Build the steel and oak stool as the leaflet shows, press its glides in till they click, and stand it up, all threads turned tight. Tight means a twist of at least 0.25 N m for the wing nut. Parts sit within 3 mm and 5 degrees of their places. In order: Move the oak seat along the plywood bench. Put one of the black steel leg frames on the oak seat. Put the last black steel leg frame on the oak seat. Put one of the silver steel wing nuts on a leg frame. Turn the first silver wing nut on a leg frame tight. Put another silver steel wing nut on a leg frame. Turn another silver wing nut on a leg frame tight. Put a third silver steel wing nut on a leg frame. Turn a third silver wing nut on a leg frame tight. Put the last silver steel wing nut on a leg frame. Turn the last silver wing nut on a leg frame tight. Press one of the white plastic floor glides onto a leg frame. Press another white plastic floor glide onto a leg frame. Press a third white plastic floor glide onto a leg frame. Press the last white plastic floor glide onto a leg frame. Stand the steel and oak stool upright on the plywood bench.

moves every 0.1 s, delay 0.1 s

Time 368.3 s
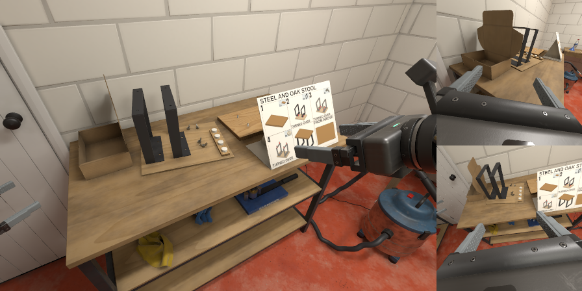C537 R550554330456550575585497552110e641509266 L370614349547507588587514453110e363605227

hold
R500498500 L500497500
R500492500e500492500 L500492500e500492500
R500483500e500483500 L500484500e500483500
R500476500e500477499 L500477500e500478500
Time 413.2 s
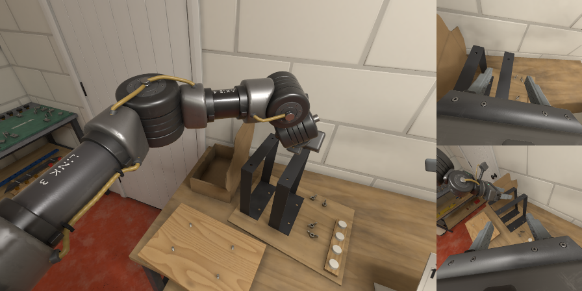C537 R601559324457550575587500550070e664544222 L567597381542565564583500445070e476545334

L501512501
hold
hold
hold
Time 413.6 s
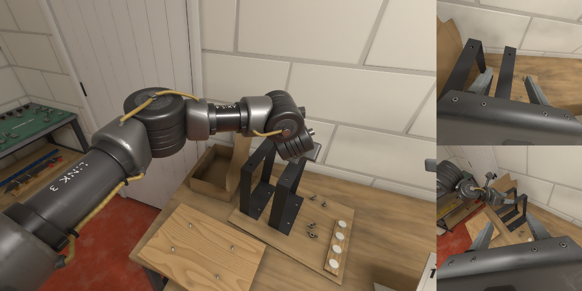C537 R601559324457550575587500550070e664544223 L567602382542564564583500445070e476548334

hold
L501509503
L502518506
L502523507
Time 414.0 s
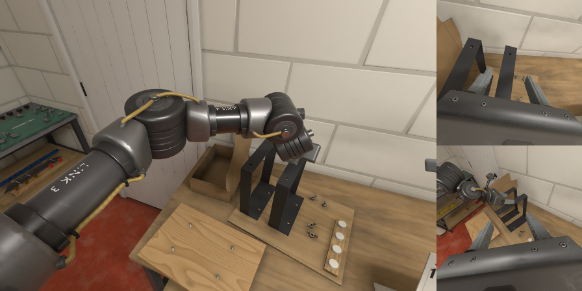C537 R601559324457550575587500550070e664544223 L568605383542564564583500445070e477550334

L502521507
L501519505
L501517503
L501516502500499500500
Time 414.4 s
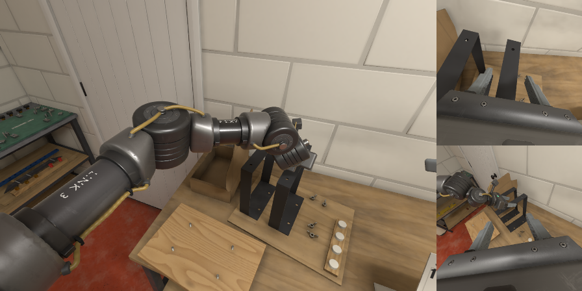C537 R601559324457550575587500550070e663544222 L569614385542564564583500445070e478555333

L501514501
L500508501
hold
L500500500
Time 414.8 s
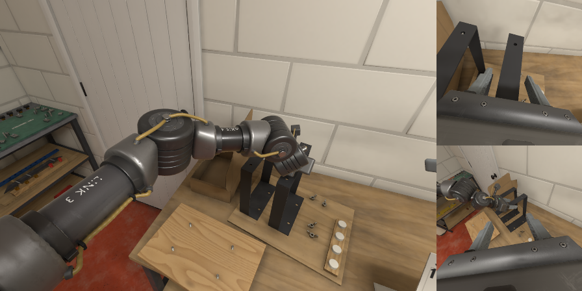C537 R601559324457550575587500550070e663544223 L569618386542565564584500445070e479558333

L500500500500500500460
L500500499500500500460
L500500499500500500460
L500500500500500499460
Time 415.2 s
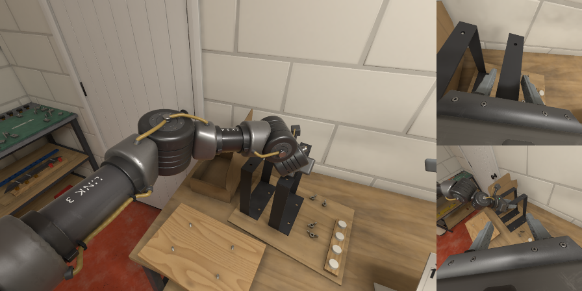C537 R601559324457550575587500550070e664544223 L569618386542565564584500445039e479558333

L499500500500500500460
hold
hold
hold
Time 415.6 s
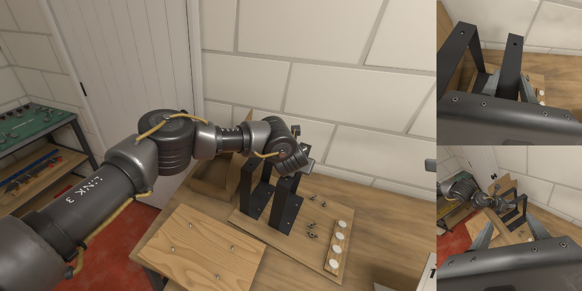C537 R601559324457550575587500550070e663544223 L569618386541565564584500445040e479558333

L499491500
L499482500
L499465499500500499500
L497454493
L488458479
